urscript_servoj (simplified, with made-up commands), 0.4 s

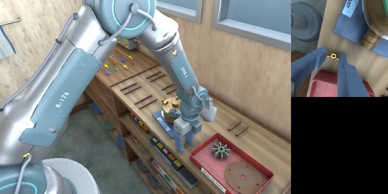R joints 3 43 110 0 27 87, 544 -30 25, 0 0 -100, 100 0 0, 33. Torso joints 234. Base. Camera 162 -356 676, 41 65 -64, 80 -59 -8
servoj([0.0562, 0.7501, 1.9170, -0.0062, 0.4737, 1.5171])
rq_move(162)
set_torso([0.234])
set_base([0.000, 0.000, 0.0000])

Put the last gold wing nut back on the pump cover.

servoj([0.0542, 0.7376, 1.9196, -0.0073, 0.4842, 1.5200])
rq_move(183)
